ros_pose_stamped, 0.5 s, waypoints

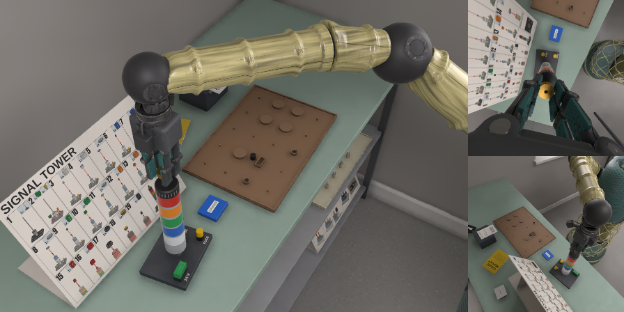R 807 251 326, 0 -1 -100, -100 -5 0, 24. Base. Camera 307 757 1122, 37 -57 -74, -84 -54 0
pose: {position: {x: 0.8066, y: 0.2509, z: 0.3261}, orientation: {x: 0.723, y: -0.690, z: 0.002, w: 0.003}}
gripper: {position: 0.0242}
base: {forward: 0.0000, left: 0.0000, turn_left: 0.000}

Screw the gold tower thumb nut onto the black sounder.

pose: {position: {x: 0.8064, y: 0.2502, z: 0.3216}, orientation: {x: 0.723, y: -0.691, z: 0.002, w: 0.003}}
gripper: {position: 0.0150}
base: {forward: 0.0000, left: 0.0001, turn_left: 0.000}
